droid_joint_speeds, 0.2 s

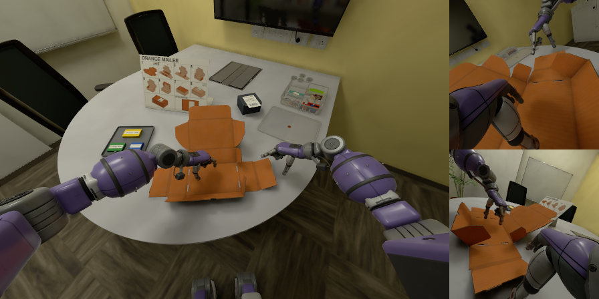R joints 30 42 -12 81 92 -61 -53, 461 -252 818, -3 35 -94, 70 68 23, 69, tips 16 -11 123, 15 102 125, 6 43 74, -10 40 66. L joints 65 36 -76 86 73 -34 -13, 471 36 787, -7 -15 -99, -58 81 -8, 51, tips 15 -2 124, 16 -92 125, 6 -44 74, -10 -40 66. Torso joints 478. Base. Head -6 52. Camera 137 -8 1361, 61 -6 -79, -11 -99 0

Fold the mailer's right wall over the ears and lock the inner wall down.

[-0.24, 0.01, 0.17, 0.04, 0.07, 0.23, 0.48, 0.28, 0.000, 0.000, 0.000, 0.000, 0.000, 0.000, 0.000, 0.000, 0.000, 0.000, 0.000, 0.000, -0.18, 0.07, 0.04, 0.15, -0.55, 0.25, 1.05, 0.48, 0.000, 0.000, 0.000, 0.000, 0.000, 0.000, 0.000, 0.000, 0.000, 0.000, 0.000, 0.000, 0.004, 0.000, 0.000, 0.00, 0.00, 0.00]
